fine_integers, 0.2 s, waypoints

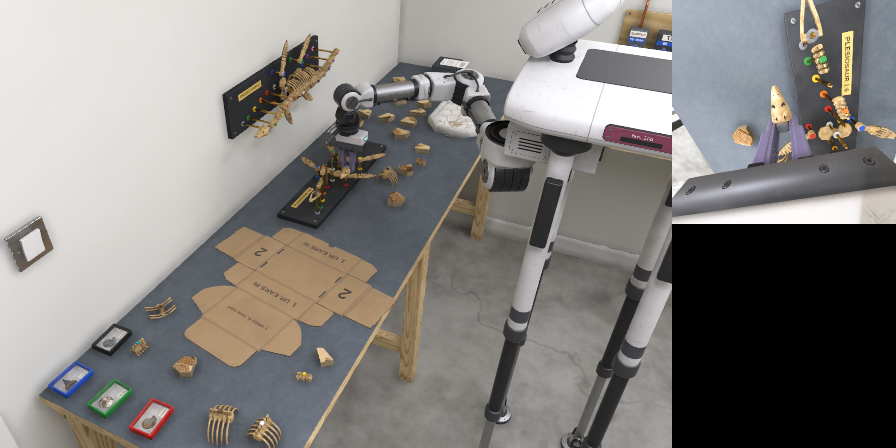R 709 -54 144, -1 0 -100, 100 4 -1, 16. Base. Camera 39 1315 1062, 37 -71 -60, -89 -46 -1
70887,-5355,14399,-21713,-22647,127,1588,0,0,0

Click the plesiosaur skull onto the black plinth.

73870,-11,15299,-21435,-22951,-2,0,-2,-8,-1
